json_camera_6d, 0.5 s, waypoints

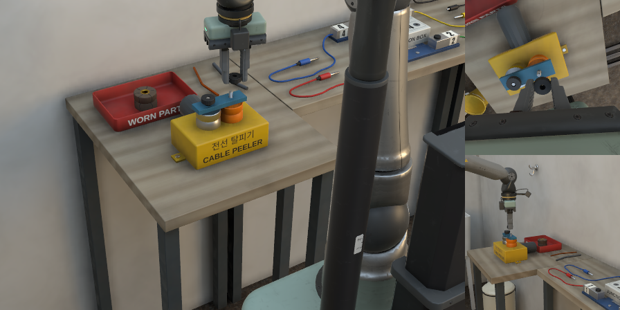R 4 -156 1520, -1 82 57, 97 -14 21, 26. Camera 911, 1 -82 -58
{"arm": {"position": [0.004, -0.156, 1.520], "rotation": [-0.257, -0.556, 0.790, 0.966, -0.144, 0.214], "gripper": 0.026}}

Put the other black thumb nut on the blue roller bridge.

{"arm": {"position": [-0.004, -0.146, 1.530], "rotation": [-0.355, -0.540, 0.763, 0.935, -0.199, 0.294], "gripper": 0.016}}
